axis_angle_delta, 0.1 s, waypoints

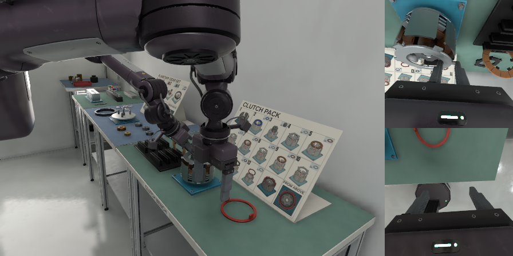R 476 -253 162, 0 0 -100, 4 -100 0, 88. L 612 46 109, 65 0 -76, 0 100 0, 25. Base. Camera 141 -664 495, 52 78 -33, 84 -54 3

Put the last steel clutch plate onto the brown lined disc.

right position: 0.0 0.0 0.0; rotation: -0.98 -0.15 0.14 0.1
left position: 0.0 0.0 -0.6; rotation: 1.00 -0.02 0.08 0.2; gripper: 0.1
base: 0.1 0.0 0.0
